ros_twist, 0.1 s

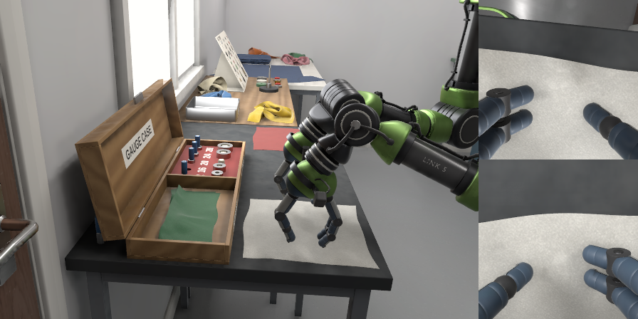R 455 -80 36, -2 -1 -100, -100 0 2, 43, tips 0 -31 145, 12 29 146, -12 29 146. L 456 90 36, -1 0 -100, 100 0 -1, 43, tips 0 30 145, 12 -29 147, -12 -29 147. Base. Camera 556 800 464, 5 -93 -36, -100 -6 3

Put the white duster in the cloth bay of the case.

right_twist: {linear: {x: -0.013, y: -0.002, z: -0.028}, angular: {x: 0.00, y: 0.00, z: 0.00}}
right_gripper: {position: 0.043}
right_thumb: {thumb_x: 0.000, thumb_y: 0.000, thumb_z: 0.000}
right_index: {index_x: 0.000, index_y: 0.000, index_z: 0.000}
right_middle: {middle_x: 0.000, middle_y: 0.000, middle_z: 0.000}
left_twist: {linear: {x: -0.008, y: -0.005, z: -0.032}, angular: {x: 0.00, y: 0.00, z: 0.00}}
left_gripper: {position: 0.042}
left_thumb: {thumb_x: 0.000, thumb_y: 0.000, thumb_z: 0.000}
left_index: {index_x: 0.000, index_y: 0.000, index_z: 0.000}
left_middle: {middle_x: 0.000, middle_y: 0.000, middle_z: 0.000}
cmd_vel: {linear: {x: 0.000, y: 0.000}, angular: {z: 0.00}}
